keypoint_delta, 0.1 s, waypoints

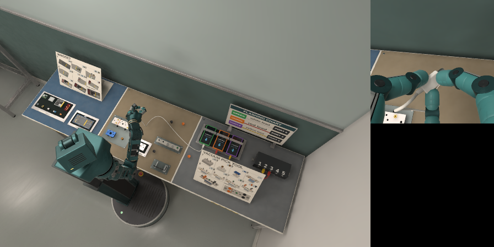R -344 1509 773, 20 58 79, 73 45 -51, 14, tips 0 -14 151, 13 7 150, -15 9 151. Base. Camera 1848, -3 91 40, 100 3 0

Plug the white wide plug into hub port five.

R510435483467455521453445547t498517490i493495496m517482487 B499500500
